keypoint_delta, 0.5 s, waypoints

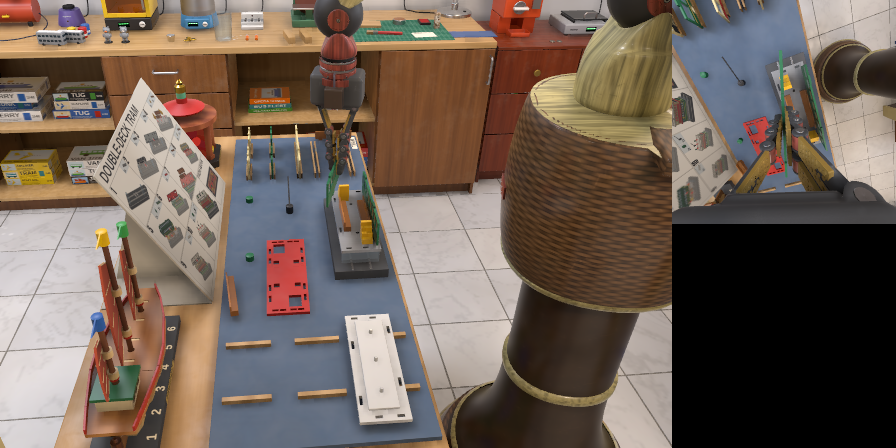R 7 538 1018, 0 100 2, 98 0 -17, 3. Base. Camera 711, 1 56 83, 100 -1 0

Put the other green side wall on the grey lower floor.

R506524473504500492496500504 B501500500
